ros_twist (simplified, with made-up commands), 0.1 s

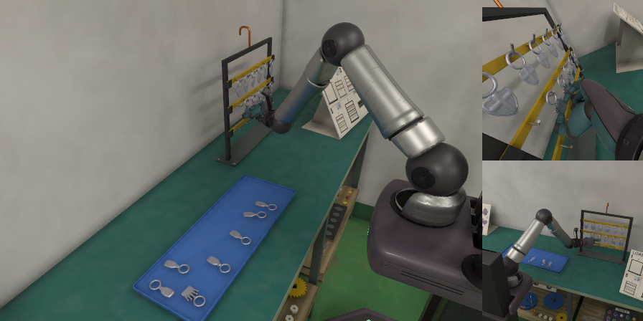R 690 -344 960, 94 -7 -34, -6 -100 4, 15, tips 16 26 106, 17 68 107, 6 45 63, -10 43 56, -22 42 51. Base. Camera 148 719 1496, 40 -74 -54, -89 -46 -1

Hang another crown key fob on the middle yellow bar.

twist: {linear: {x: -0.003, y: -0.007, z: 0.000}, angular: {x: -0.06, y: 0.04, z: 0.02}}
gripper: {position: 0.001}
thumb: {thumb_x: 0.000, thumb_y: 0.000, thumb_z: 0.000}
index: {index_x: 0.000, index_y: 0.000, index_z: 0.000}
middle: {middle_x: 0.000, middle_y: 0.000, middle_z: 0.000}
ring: {ring_x: 0.000, ring_y: 0.000, ring_z: 0.000}
little: {little_x: 0.000, little_y: 0.000, little_z: 0.000}
cmd_vel: {linear: {x: 0.000, y: 0.000}, angular: {z: 0.00}}
